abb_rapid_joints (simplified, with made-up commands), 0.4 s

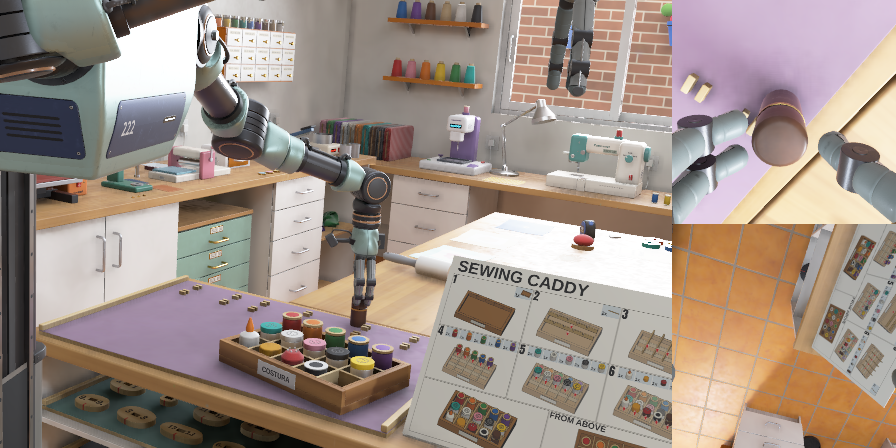R joints 106 -22 9 7 -115 -66, 625 3 1412, 0 0 -100, 0 100 0, 126, tips 0 -75 146, 12 74 147, -12 74 147. L joints 1 59 51 65 -71 -109, 332 705 917, 0 0 -100, -27 96 0, 41, tips 0 29 145, 12 -29 146, -12 -29 146. Torso joints 882. Base. Camera 511 -1001 1436, -14 97 -21, 98 16 7
T_ROB_R: MoveAbsJ [106.4,-22.0,9.5,6.7,-114.6,-66.0], v10, fine, tool0;
T_ROB_R: g_MoveTo 126.1;
T_ROB_R: Set_thumb [0.0,-74.9,145.6];
T_ROB_R: Set_index [11.5,73.7,146.7];
T_ROB_R: Set_middle [-11.5,73.7,146.7];
T_ROB_L: MoveAbsJ [0.6,59.0,50.9,64.6,-71.3,-108.9], v10, fine, tool0;
T_ROB_L: g_MoveTo 41.1;
T_ROB_L: Set_thumb [0.0,29.1,145.2];
T_ROB_L: Set_index [11.5,-29.1,146.2];
T_ROB_L: Set_middle [-11.5,-29.1,146.5];
Set_torso [881.7];
Set_base [0.0,0.0,0.0];

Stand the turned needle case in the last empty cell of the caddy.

T_ROB_R: MoveAbsJ [106.1,-22.0,10.1,6.6,-115.0,-66.0], v10, fine, tool0;
T_ROB_R: Set_index [11.5,73.6,146.8];
T_ROB_R: Set_middle [-11.5,73.6,146.8];
T_ROB_L: MoveAbsJ [2.6,57.1,48.3,62.5,-70.6,-110.4], v40, fine, tool0;
T_ROB_L: g_MoveTo 29.3;
T_ROB_L: Set_thumb [0.0,22.1,145.4];
T_ROB_L: Set_index [11.5,-23.6,146.1];
T_ROB_L: Set_middle [-11.5,-21.9,146.5];
Set_base [-0.2,-0.1,0.0];
